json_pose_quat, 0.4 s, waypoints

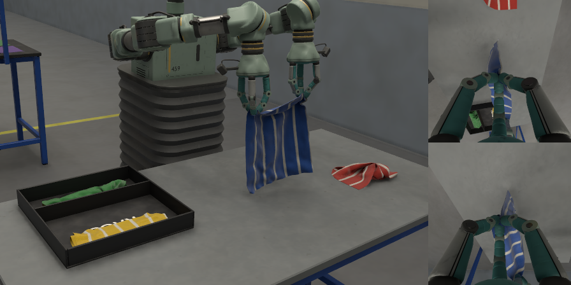R 646 -117 277, 14 0 -99, -70 71 -9, 2, tips 0 -8 147, 7 6 146, -9 5 147. L 642 71 298, 13 1 -99, 89 44 12, 1, tips 0 7 146, 7 -7 146, -7 -6 147. Base. Camera 1651 -984 655, -76 56 -34, 58 81 4
{"right": {"position": [0.646, -0.117, 0.277], "rotation": [0.063, -0.381, 0.922, -0.024], "gripper": 0.002, "thumb": [0.000, -0.008, 0.147], "index": [0.007, 0.006, 0.146], "middle": [-0.009, 0.005, 0.147]}, "left": {"position": [0.642, 0.071, 0.298], "rotation": [0.055, 0.528, 0.847, 0.037], "gripper": 0.001, "thumb": [0.000, 0.007, 0.146], "index": [0.007, -0.007, 0.146], "middle": [-0.007, -0.006, 0.147]}, "base": [0.000, 0.000, 0.000]}

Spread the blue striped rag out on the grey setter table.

{"right": {"position": [0.630, -0.118, 0.287], "rotation": [0.068, -0.381, 0.922, -0.026], "gripper": 0.030, "thumb": [0.000, 0.018, 0.129], "index": [-0.021, -0.012, 0.121], "middle": [0.023, -0.014, 0.120]}, "left": {"position": [0.625, 0.071, 0.308], "rotation": [0.059, 0.528, 0.846, 0.040], "gripper": 0.030, "thumb": [0.000, -0.017, 0.130], "index": [-0.021, 0.012, 0.121], "middle": [0.024, 0.013, 0.120]}, "base": [-0.052, -0.001, 0.001]}
